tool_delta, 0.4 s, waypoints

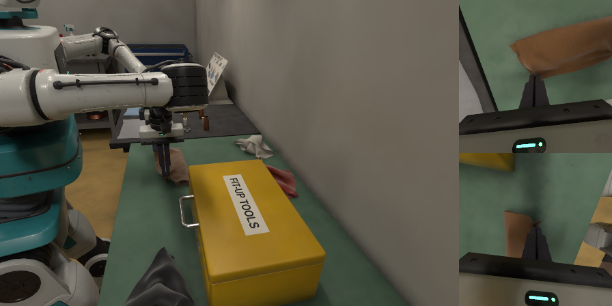R -199 475 756, 0 100 0, -97 0 -25, 2. L -278 474 939, 0 100 1, 24 1 -97, 2. Base. Camera 511, 1 46 89, 100 -3 0

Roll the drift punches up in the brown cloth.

R502490460500500501498 L510502460500500500501 B500500500
